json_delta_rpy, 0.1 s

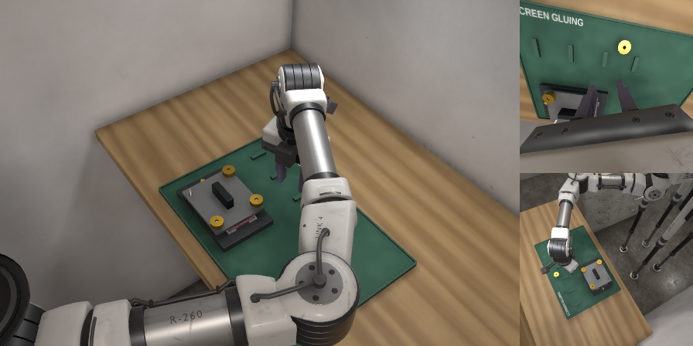R 735 235 87, 0 0 -100, 56 -83 0, 35. Base. Camera 399 -345 819, 29 62 -73, 91 -41 1

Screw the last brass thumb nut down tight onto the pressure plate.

{"arm": {"position": {"x": 10.5, "y": -1.9, "z": -0.2}, "rotation": {"roll": 0.1, "pitch": -0.2, "yaw": 9.3}}}
